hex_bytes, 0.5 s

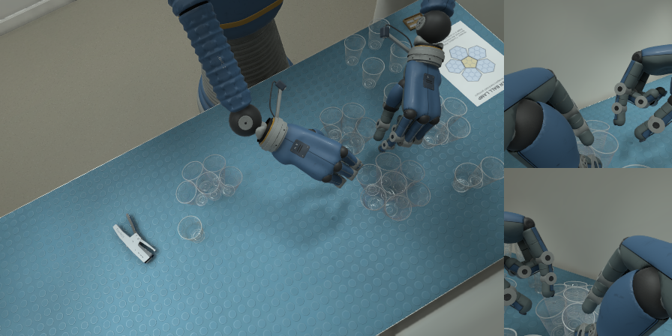R 144 986 457, 57 82 10, 63 -35 -69, 8, tips 26 50 198, 29 99 200, 11 70 119, -19 65 106. L 245 985 517, -45 82 -36, -13 34 93, 7, tips 26 -51 198, 29 -99 200, 11 -70 119, -18 -65 106. Camera 1134, -11 90 41, 99 12 0

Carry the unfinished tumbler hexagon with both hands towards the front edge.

5B541F4247368AC83BF23800800800800800800800800800800800800D678AB9E57E1887879F39800800800800800800800800800800800800
